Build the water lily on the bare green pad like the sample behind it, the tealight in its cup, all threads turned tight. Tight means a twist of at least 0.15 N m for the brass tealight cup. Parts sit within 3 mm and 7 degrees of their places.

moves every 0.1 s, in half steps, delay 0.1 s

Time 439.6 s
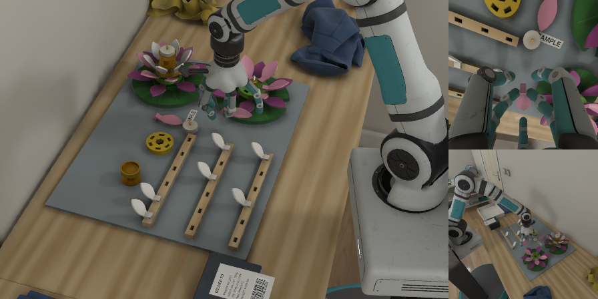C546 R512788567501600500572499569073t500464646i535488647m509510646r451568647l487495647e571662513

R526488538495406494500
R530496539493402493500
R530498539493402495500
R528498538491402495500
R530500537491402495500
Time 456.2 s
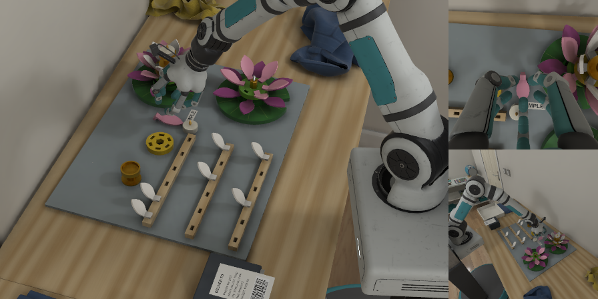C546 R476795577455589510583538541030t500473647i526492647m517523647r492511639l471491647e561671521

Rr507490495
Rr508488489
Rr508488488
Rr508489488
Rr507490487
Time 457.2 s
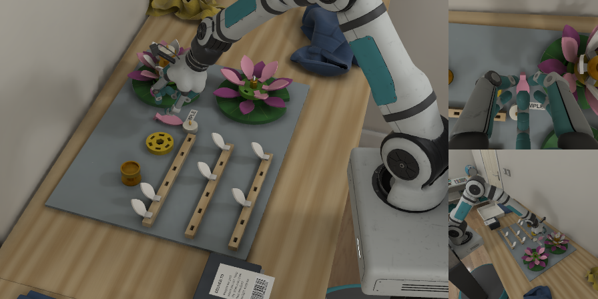C546 R476795577455589510583538541033t500473646i526492647m517523647r511485608l471491647e561671521

Rr501498491
Rr500500493
Rr500501494
Rr500501495
hold
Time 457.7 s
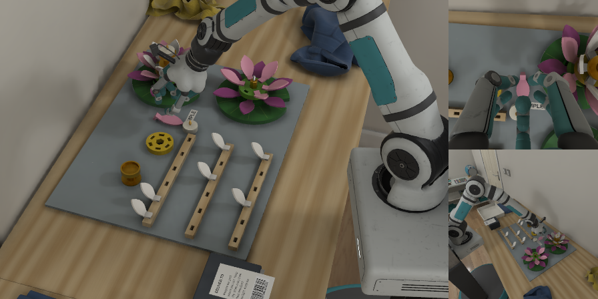C546 R476795577455589510583538541035t500474646i526492647m517523647r512483594l471491647e561671521

hold
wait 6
R502532498500500502500
R502564498
R502560500
R502532500
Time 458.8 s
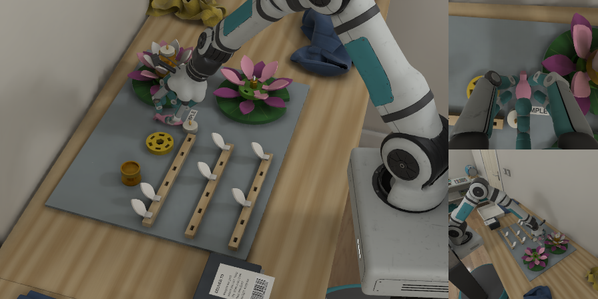C546 R476805577454588510583538541035t500474646i526492647m517523647r512483593l471491647e557675524

R502516500
R502512498
R500506498
R502502498
hold
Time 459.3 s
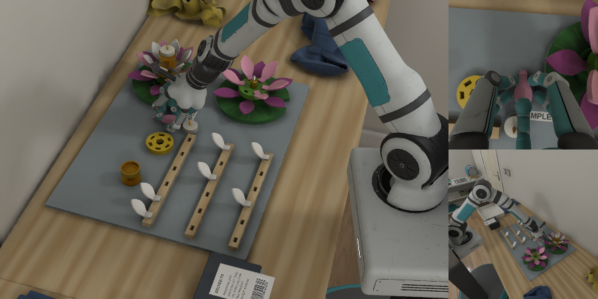C546 R476809577454588510583538541035t500474646i526492647m517523647r512483593l471491647e556677525

R502498500
Rl499501500
Rl499500500
Rm496495500l505502500
Rl507502500
Rl506502500
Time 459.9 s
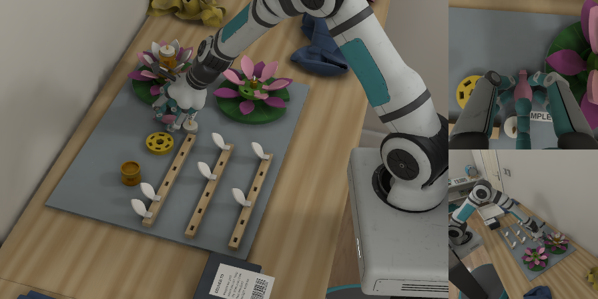C546 R476809577454588510583538541034t500474646i526492647m517522647r512483593l472491647e556677525

hold
Rm497497499l503502499
Rm496496498l504502498
Rm495495498l505503497
Rm495495497l506503496
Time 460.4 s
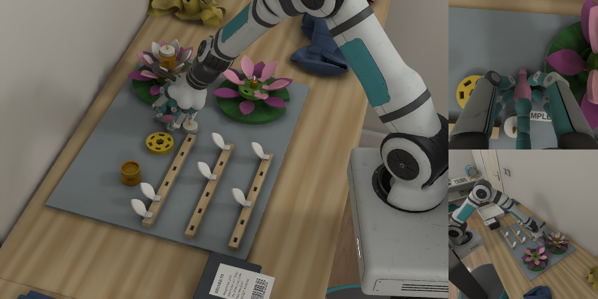C546 R476809577454588510583538541031t500474646i526492647m514519647r512483593l476492647e556677525

Rm494494497l506504496
Rm494494496l506504496
hold
hold
R502492498
